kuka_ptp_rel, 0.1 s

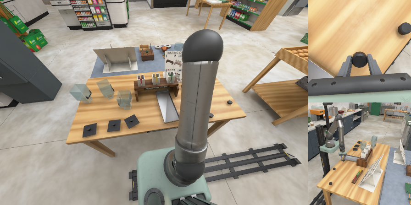R joints 3 29 -23 138 14 -6 10, 398 -213 68, 24 -33 -91, -73 -68 5, 37. Torso joints 588. Base. Camera 6 138 741, 59 -10 -80, -16 -99 0

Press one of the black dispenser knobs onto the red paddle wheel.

PTP_REL {A1 -6.67, A2 1.28, A3 -3.28, A4 1.03, A5 3.73, A6 -4.07, A7 -0.14}
GRIP(26.8)
